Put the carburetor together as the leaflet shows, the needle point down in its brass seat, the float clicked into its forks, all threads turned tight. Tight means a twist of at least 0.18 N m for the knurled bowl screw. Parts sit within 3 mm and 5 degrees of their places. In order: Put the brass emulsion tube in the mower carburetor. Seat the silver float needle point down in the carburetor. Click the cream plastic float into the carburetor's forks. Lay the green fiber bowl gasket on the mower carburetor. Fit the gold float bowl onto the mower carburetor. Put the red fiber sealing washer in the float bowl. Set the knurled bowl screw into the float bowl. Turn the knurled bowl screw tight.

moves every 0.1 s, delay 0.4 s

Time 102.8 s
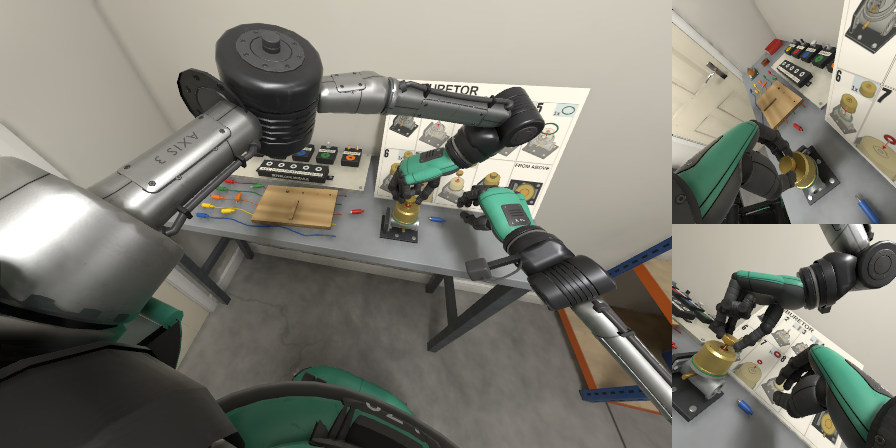C550 R568593333496575565496434575008t515535624i521558625m504558625r488559622l472561610e604587206 L540590340501600499595499468018t515471624i524438625m507437625r490457556l478459551e484525312 E521545

hold
hold
hold
L499500499
L498500499
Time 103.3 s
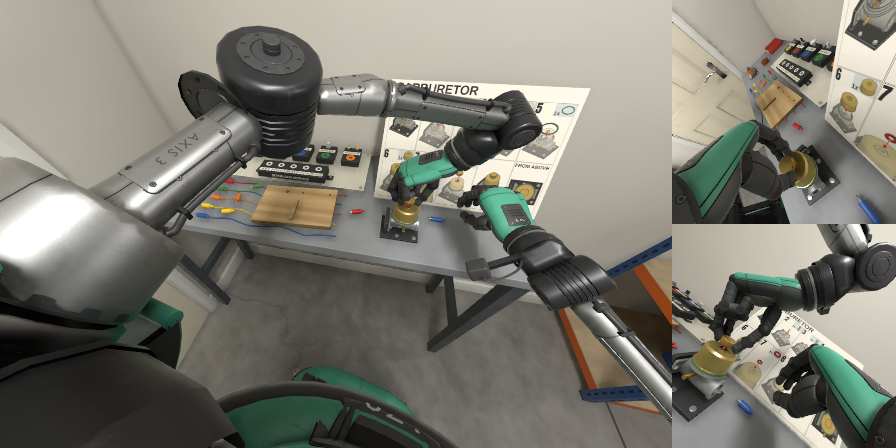C550 R568593333496575565496434575008t515535624i521558625m504558625r488559622l472561610e604587206 L540591340501600499595499468018t516471624i523438625m507437625r490457556l478459551e484525313 E521545

L498501500
L499501500500501500500
L499501500500509500500
L499501500500519500500
L499501500500536500500
L500500501500550500500e468482510
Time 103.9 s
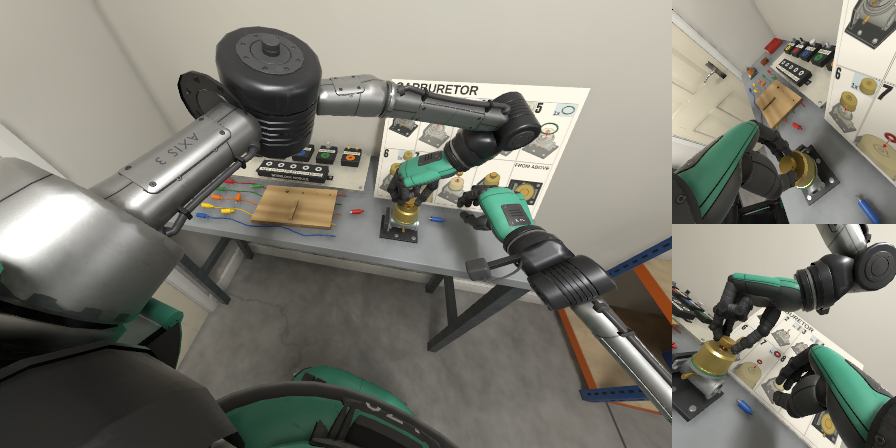C550 R568593333496575565496434575008t515535624i521558625m504558625r488559622l472561610e604587206 L539591340501600499595499467018t516471624i523438625m507437625r490457556l478459551e483525313 E521545

L500500501500557500500
L501500500501559500500e457481509
L501499500501559500500
L501499500500559500500t499484495i499507498m499507497e449491505
L501499500500559500500
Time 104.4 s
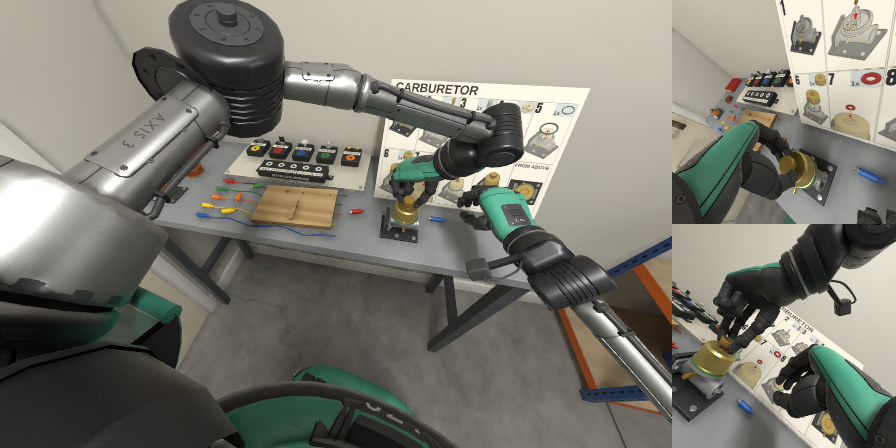C550 R568593333496575565496434575008t515535624i521558625m504558625r488559622l472561610e604586206 L540591340500600499559499419018t517471624i523438625m507438625r490457556l478459551e475520316 E521545

L501499500500557500500e454503501
L501499501500551500500
L501499501500544499500e477498497
L501499501500540499500
L501499501500538500500
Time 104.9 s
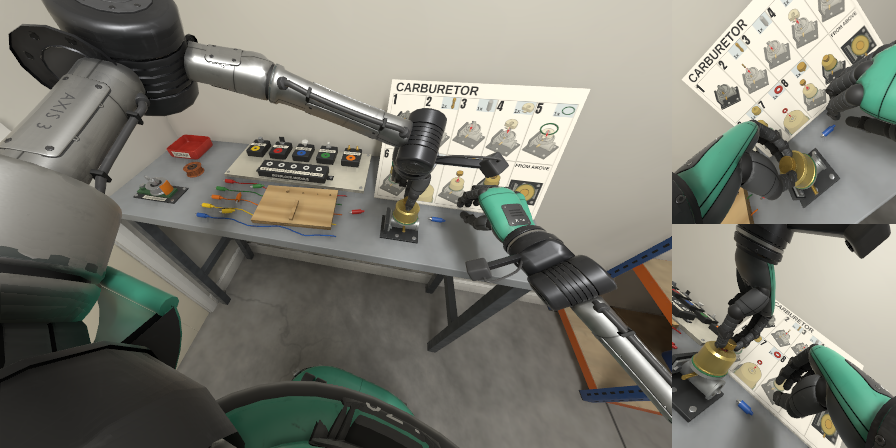C550 R568593333496575565496434575008t515535624i521558625m504558625r488559622l472561610e604587206 L540592340499600499455499411018t516471624i523438625m506438625r490457556l478459551e450515319 E521545

L501499501499536500500
L501499501499536499500e493536505
L501500500499539500500e500552506
L501500500499544500500e512556504
L500500500499548500500t498483495
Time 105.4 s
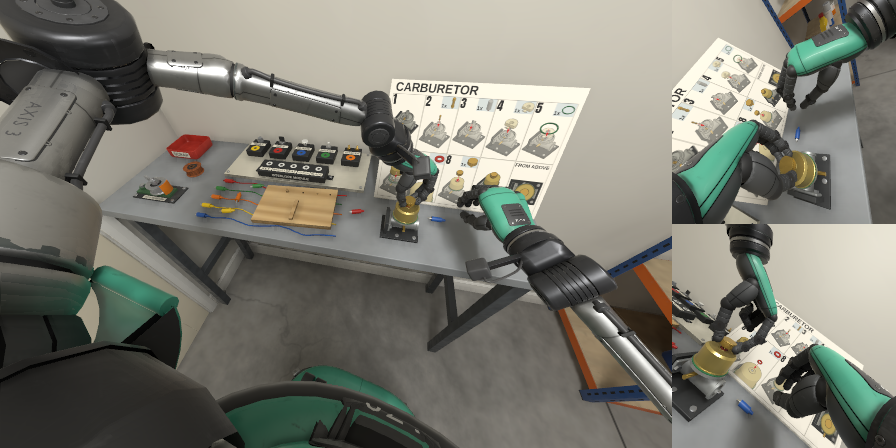C550 R568593333496575565496434575008t515535624i521558625m504558625r488559622l472561610e604587206 L540591339498600500405498469018t516471624i523438625m506438625r490457556l478459551e438517318 E521545

L500501500499554500500
L501501500499558500500
L501501499499559501500
L501501499499550501500e559495492
L501500499499528501500
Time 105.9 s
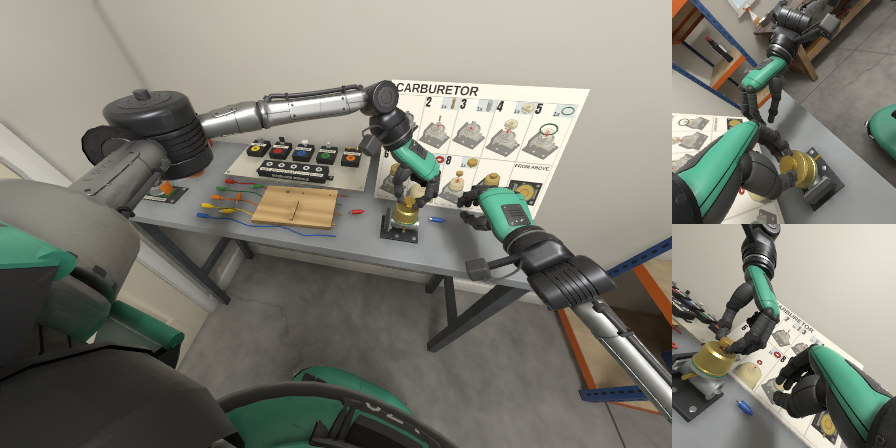C550 R568593334496575565496434575008t515535624i521558625m504558625r488559622l472561610e604587206 L540592340499600502411498546018t516470624i523437625m506438625r490457556l478459551e442539321 E521545

L501500498499509501500
hold
hold
L499500500498499500500t498490498i499505499m500504499
L498499500497497499500t500498500i500501500m500501500
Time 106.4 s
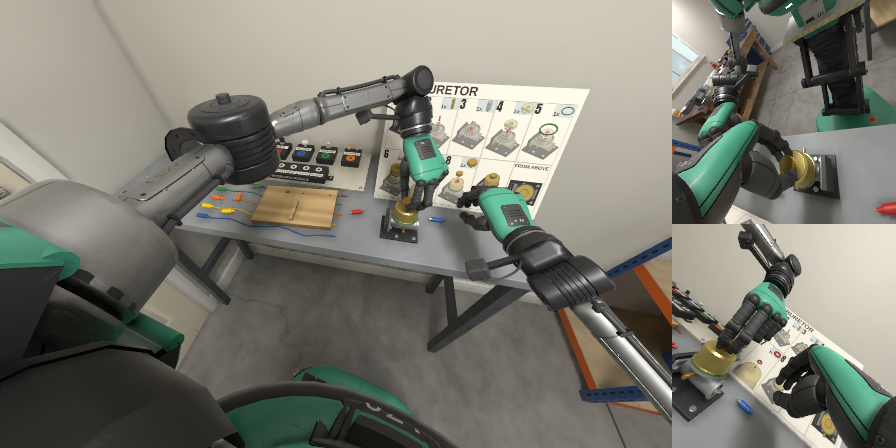C550 R568593334496575565496434575008t515535624i521558625m504558625r488559622l472561610e604587206 L540592340500600501469499595018t516470624i524437625m506437625r490457556l478459551e467540319 E521545

L498499500498491500500t500501500i500499500m500499500
L498499500499482500500t501501500i500498500
L499500500500465500500t501502499m500498499e458500507
L499499500500450500500t501502500i500497500
L499499499500444500500t500503500i500497500m500497500
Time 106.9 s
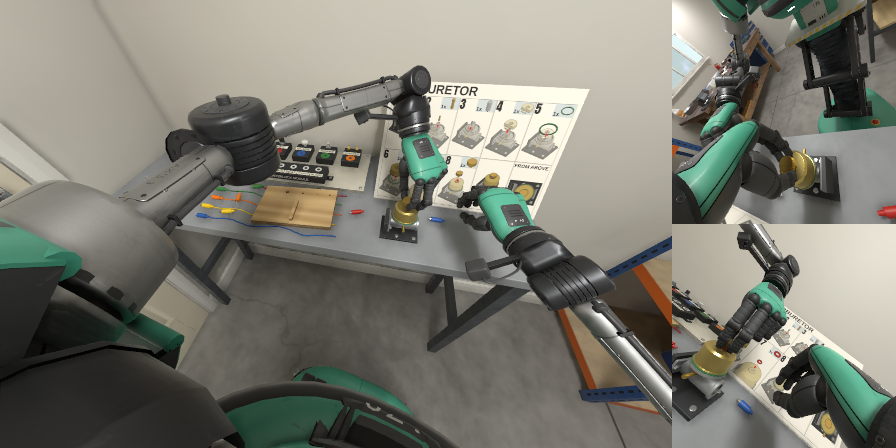C550 R568593334496575565496434575008t515535624i521558625m504558625r488559622l472561610e604587206 L539591340501600499467501594020t516471625i524437626m506436625r490457556l478459551e467541319 E521545

L500498499500445499500m500498500
L501498499500450499500e462484496
L501498499500456499500i500499500r500500501l500500501
L501499498500460499500m500499500r500502503l500501504
L501500498500460499500t499500500r500503504l500501503
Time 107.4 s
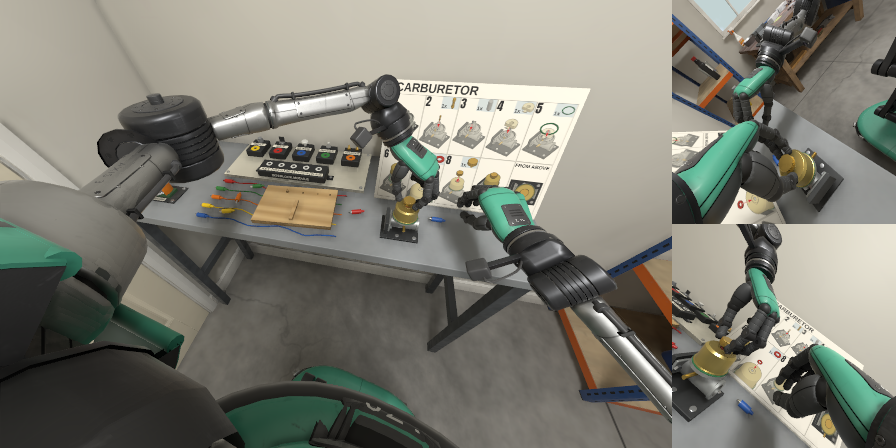C550 R568593333496575565496434575008t515535624i521558625m504558625r488559622l472561610e604587206 L539591340500600500410500544027t516474624i524433626m506432625r490457556l478459551e445540321 E521545

L501499499500460499500r500502507l501502505
L501499500500460500500l501500503
L501500500500455500500r500500504l500500503
L502500500500449500500r500500502l500500502
L502500500500445500500r500500502
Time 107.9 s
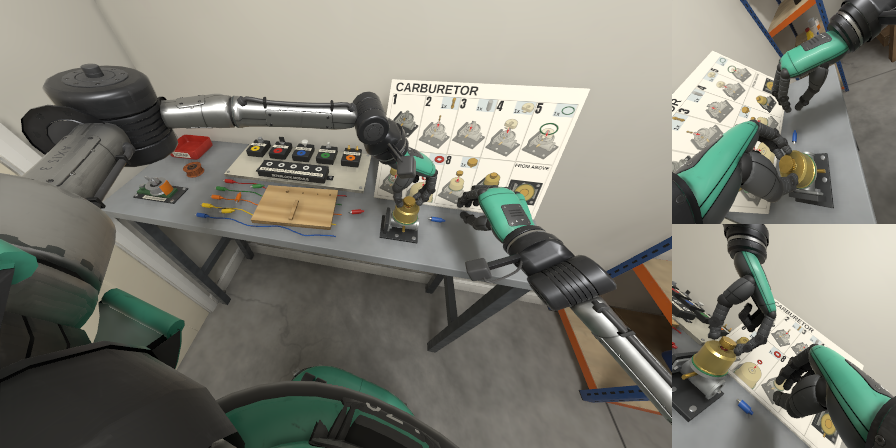C550 R568593333496575565496434575008t515535624i521558625m504558625r488559622l472561610e604587206 L540591339501600500406501467029t516475624i524431626m506431625r490459560l478460554e433532319 E521545

L501500501500442501500e550501503
L501500501500440501500l501500501
L501500500501439501500e558507495
L500501499500439501500e557502490
L500501499499440501500l500501501e555487485
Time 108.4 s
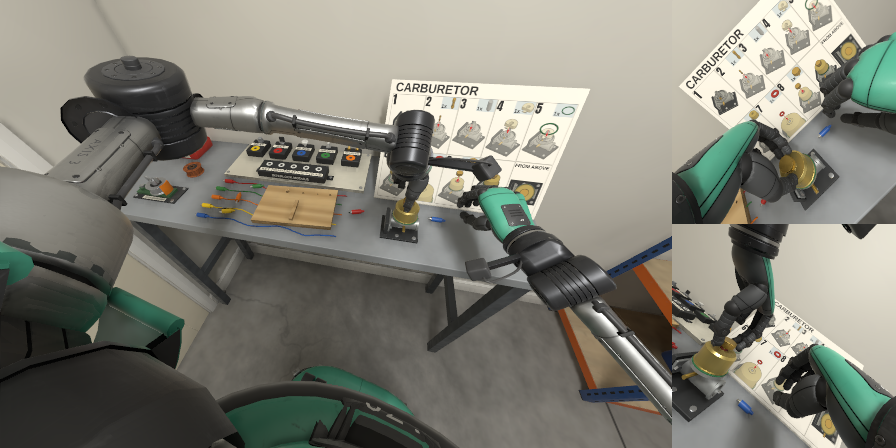C550 R568593333496576565496434575008t515535624i521558625m504558625r488559622l472561610e604587206 L540591339501600501467501406029t515475624i524431626m506431625r490460565l478460558e443531321 E521545

L500500500499440501500e550487482
L499499501500440501500e545500481
L499499500500456501500
L500499499499480500500
hold
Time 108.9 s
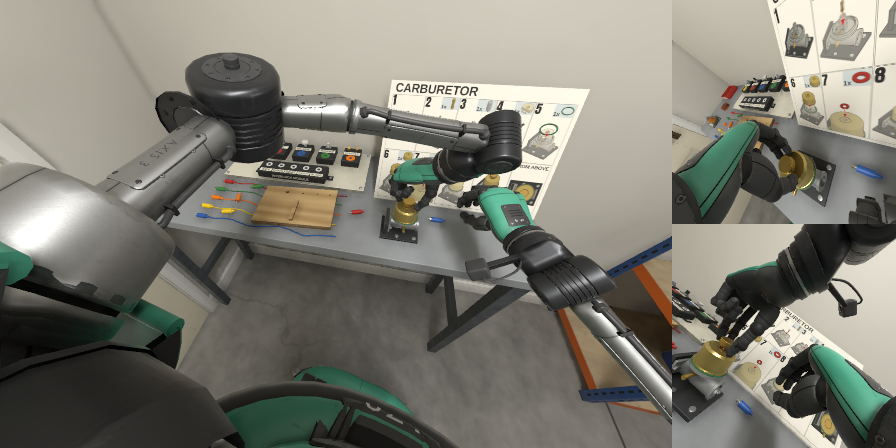C550 R568593334496575565496434575008t515535624i521558625m504558625r488559622l472561610e604587206 L540592340500600501562501421029t515475624i524431626m506431625r490460566l479461559e472530318 E521545

L499499500500500500500
Li500501500
L500500500500501500500t500495500i500506500m500504500
L500501499500502500500
L500500499500503500500i500506499m500504500e499496501
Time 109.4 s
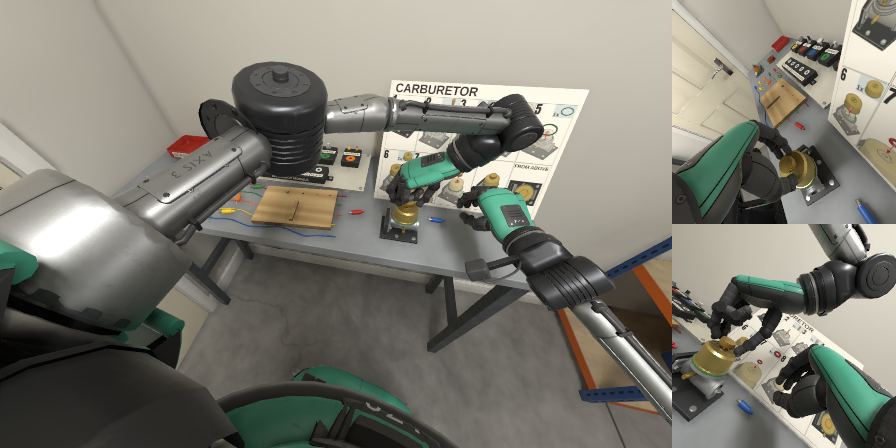C550 R568593334496576565496434575008t515535624i521558625m504558625r488559622l472561610e604587206 L540592340499600500596501473029t515475624i524431626m506431625r490460566l479461560e485531312 E521545

L500500500500504500500t500501500i500506499m500504500e500492500
L500500500500508500500i500501500m500504501e498490501
L501499499500514500500t500499500m500499500
L501499499500528500500t500492499i499503499m500502499r500500499l500500499e485485506
L501499500500545500500t501486496i499507497m500505497r500500497l501500497
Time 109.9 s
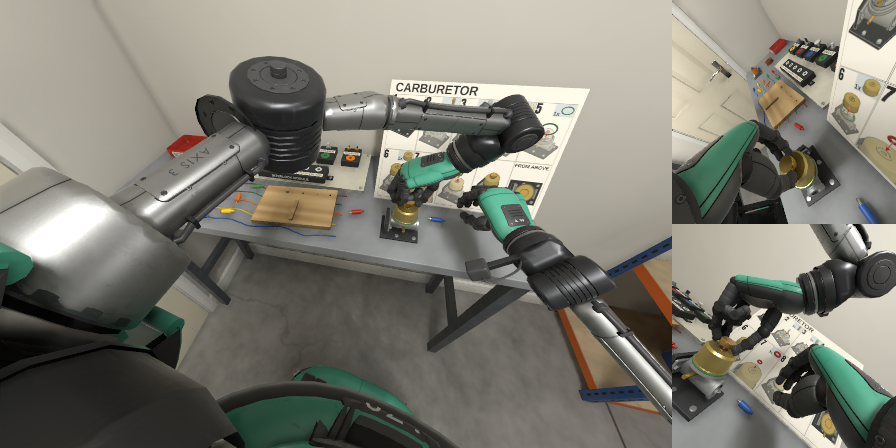C550 R568593333496576565496434575008t515535624i521558625m504558625r488559622l472561610e604586206 L540591340498600501595502470021t515472624i524437625m506435625r490460566l479461560e485530313 E521545

L500499500500555500500t501486496i499509497m500507497
L500499499500558500500t502485495m500507497r500500497l501499497
L500498499500559499500t502485495i498509497m500507497r500500497l501500497
L500498499500559499500r500500497l501500498e446489507
L500498499500559500500r500500497l500500498
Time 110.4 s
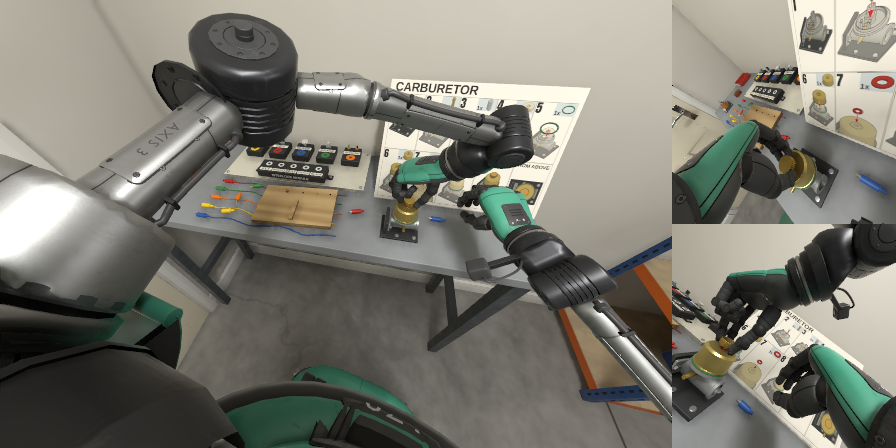C550 R568593333496575565496434575008t515535624i521558625m504558625r488559622l472561610e604586206 L540591340498600501574502433019t515470624i524437626m506436625r490460565l479461559e478523315 E521545

L500498499500559500500
L500497499500554500500r500499497l500500498e457503499
L500497499500548499500e469500497
L500498499500543499500l500499498
L500497500500539499500i499509498r499499498
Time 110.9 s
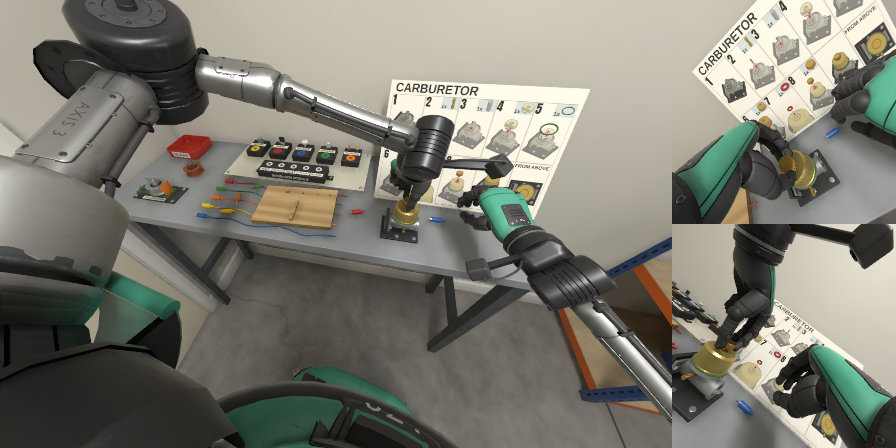C550 R568593333496575565496434575008t515535624i521558625m504558625r488559622l472561610e604587206 L540592339500600501464501407018t515470624i524437625m506436625r490460560l479461554e451518320 E521545

L500498500500537499500
L500498500500536499500
L500498500500537500500r500498499l500499499e500535504
L500498500500540501500e507549504
L498499500500543500500e517545503
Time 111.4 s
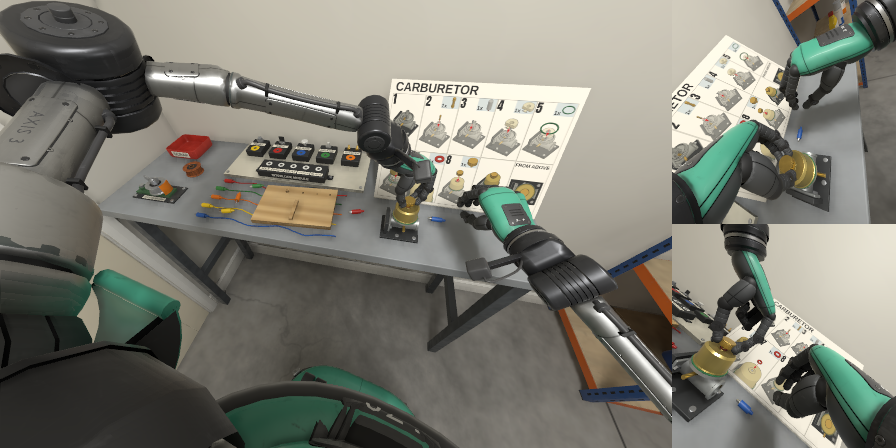C550 R568593333496576565496434575008t515535624i521558625m504558625r488559622l472561610e604586206 L540592339501600501409501458018t515470624i524437625m506436625r490459557l479460552e436520318 E521545

L498500500500549500500
L499500500500555500500
L499500500500558500500
L499500500500559500500e567494494
L499499500500542500500t501487497i498508497m500506498l500499500
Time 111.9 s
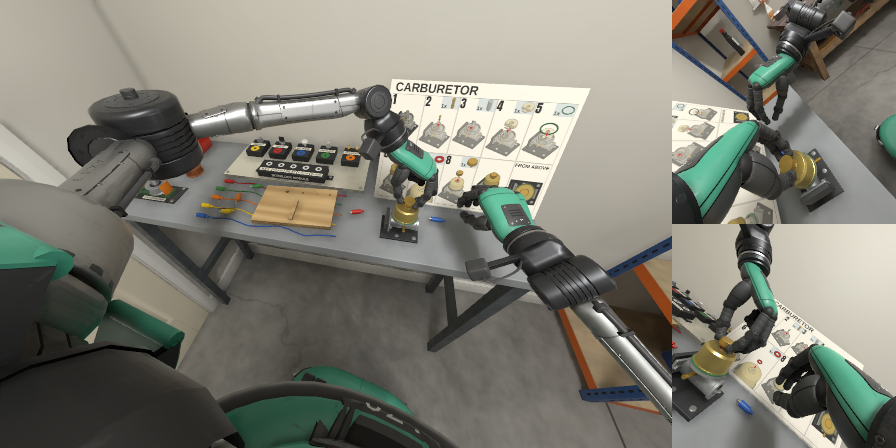C550 R568593333496576565496434575008t515535624i521558625m504558625r488559622l472561610e604587206 L540592339501600499404501527018t516470624i524437626m506436625r490457556l478459551e438538320 E521545

L499499500501518501500t502485496i498508497m500507498
L498499500501504501500t501485496m500506498
Lt501489497i499506498m500504498
Lt501490497m500504498
Lt501495499i500502499m500502499
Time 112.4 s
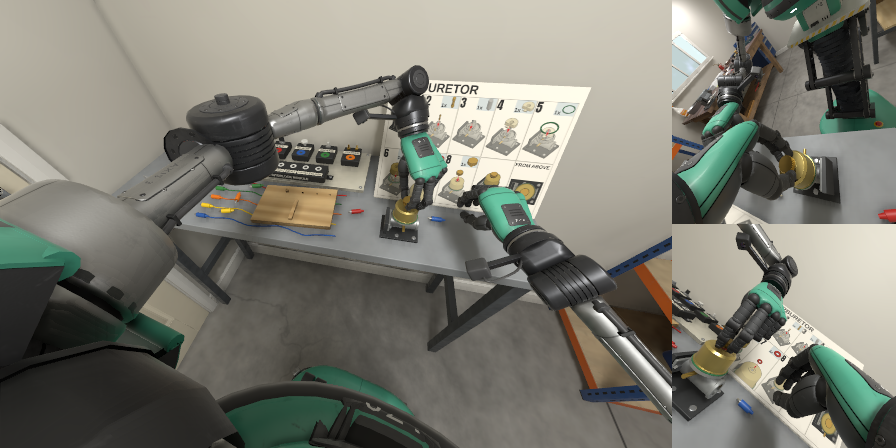C550 R568593333496576565496434575008t515535624i521558625m504558625r488559622l472561610e604586206 L539591340501600497469503595018t515470624i524438625m506437625r490457556l478458551e466540319 E521545

L498498500501497500500t501500500i499500500m500500501
L498498500501492500500t500501500i500499500m500499500
L499499500500486500500t501502500i500498500m500499500
L499499500500471500500t500502500i500498500m500498499e465499506
L499499500500453500500t500503500i500496500m500497500
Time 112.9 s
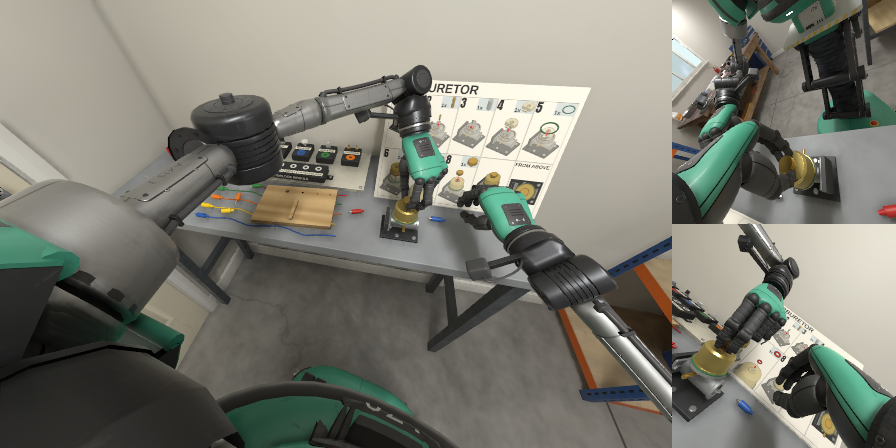C550 R568593333496576565496434575008t515535624i521558625m504558625r488559622l472561610e604586206 L539591340501600498470502595019t515471624i524437625m506436625r490457556l478458551e468540319 E521545

L499499500500444500500t500502500m500497500
L500499499500442500500e446487498
L501499498500447499500i500498500r500501501l500501501e460476497
L501499498500455498500r500501502
L501499499500460499500t500501500r500503503l501503503
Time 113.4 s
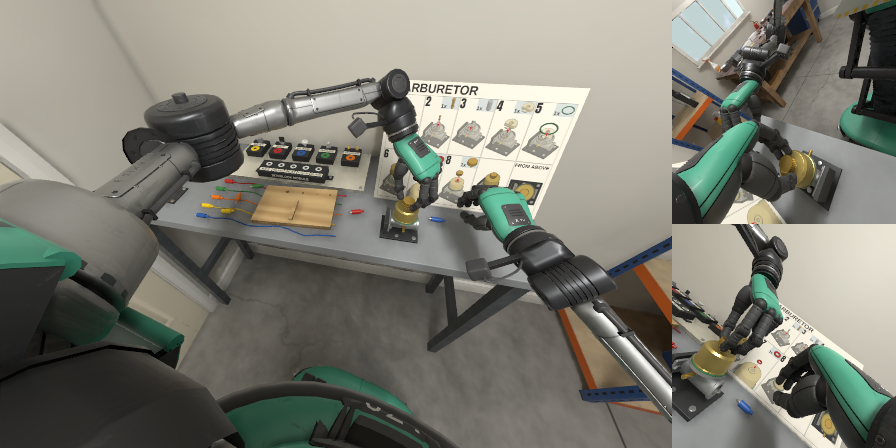C550 R568593333496575565496434575008t515535624i521558625m504558625r488559622l472561610e604586206 L539591340500600499425501566026t515474624i524433625m506432625r490457556l478458551e453540321 E521545

L501498499500462499500r500502506l501502505e493473497
L501499499500462500500r500501504l501501503
L501500499500462500500r500500503l500500502
L501500499500460500500r500500502l500500502
L501499500500455500500r500500502e522492502
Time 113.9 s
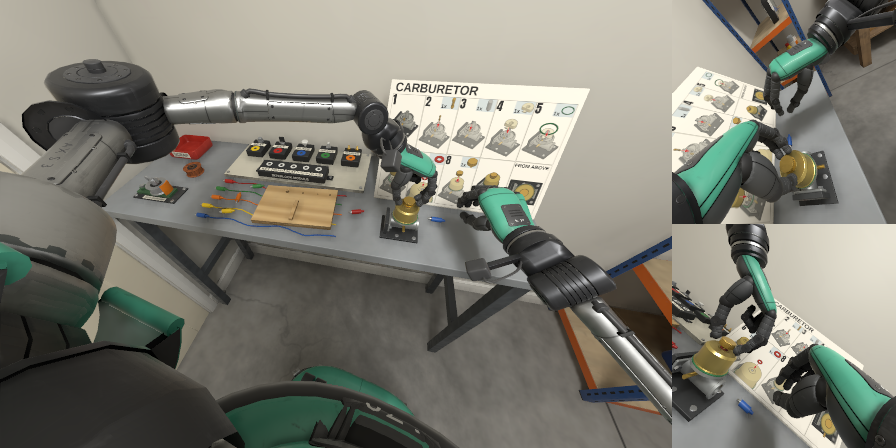C550 R568593333496575565496434575008t515535624i521558625m504558625r488559622l472561610e604587206 L539591339501600500400501492029t515475624i524431625m506431625r490458558l478459552e434531320 E521545

L502499501501449500500r500500502
L502499500501444500500r500500502l501500502e545498503
R500502499500500500500 L501502500500441500500r500500502
L501501501500440500500r500500502e556505497
L501499501500440501500l500500501
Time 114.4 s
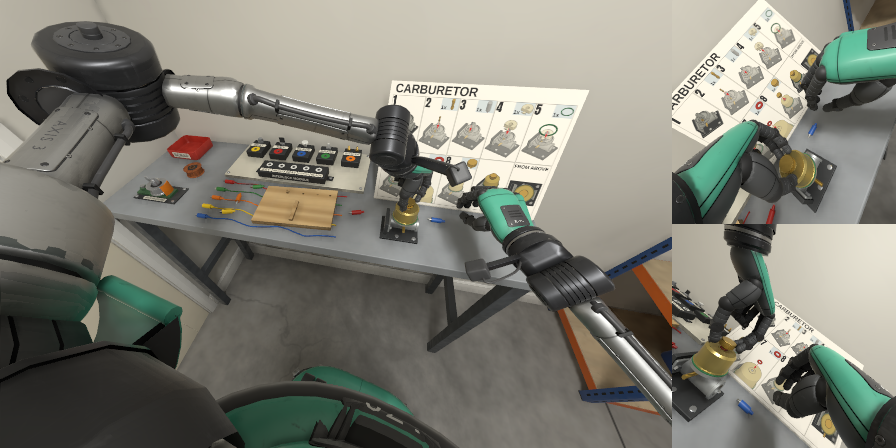C550 R568593334496575566496434575008t515535624i521558625m504558625r488559622l472561610e604587206 L540592339501600501439501421029t515475624i524431625m506431625r490460563l478461557e439524320 E521545

L500500499499440501500e552513490
L499502498499440501500e548515487
L499501499499440501500e547507483
L500500500499444501500
L500499499500465500500
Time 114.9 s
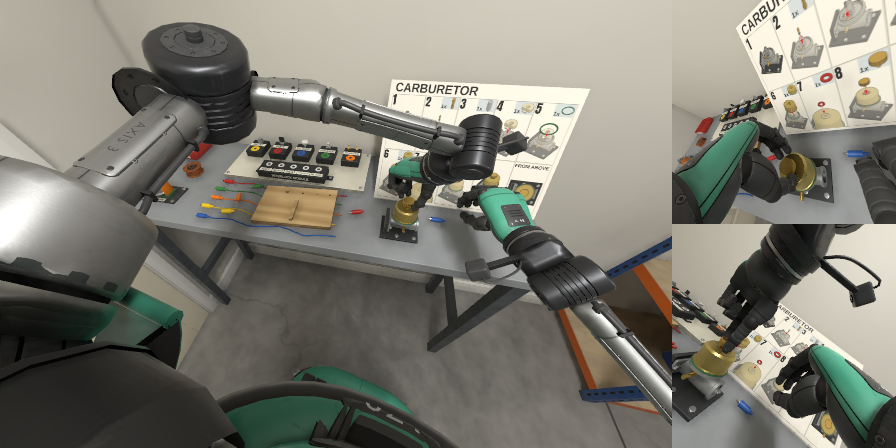C550 R568593333496575566496434575008t515535624i521558625m504558625r488559622l472561610e604587206 L540591340500600502541502409029t515475624i524431625m506431625r490460566l479461559e464524319 E521545

hold
R499499500 L499500500500499500500
hold
hold
L500500500500501500500t500498500i500503500m500502500
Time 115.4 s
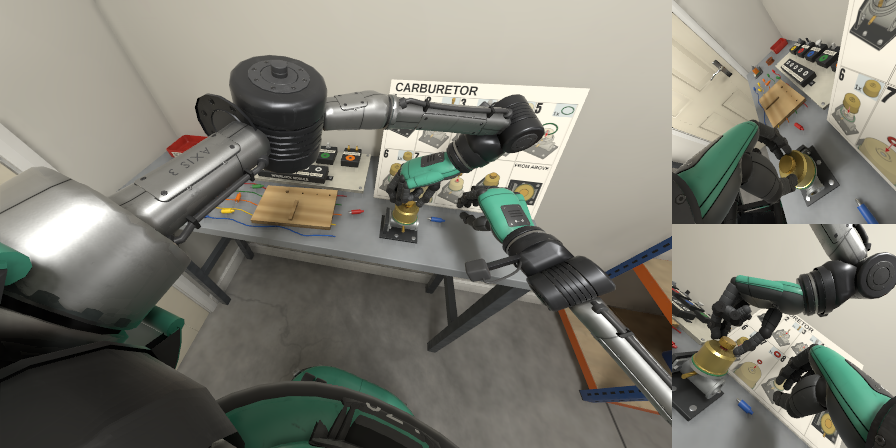C550 R568593333496575566496434575008t515535624i521558625m504558625r488559622l472561610e604587206 L540592340498600501596502471029t515475624i524431625m506431625r490460566l479461559e484530313 E521545

L500500500500502500500t500496500i500505500m500505500
L500500500500504500500i500505500
L500499499500505500500t500496500i500505500m500505500e498492500
L500499499500510500500t500501500i500505500m501500500e496487501
L500499500500518500500t501500500i500501500m500501500
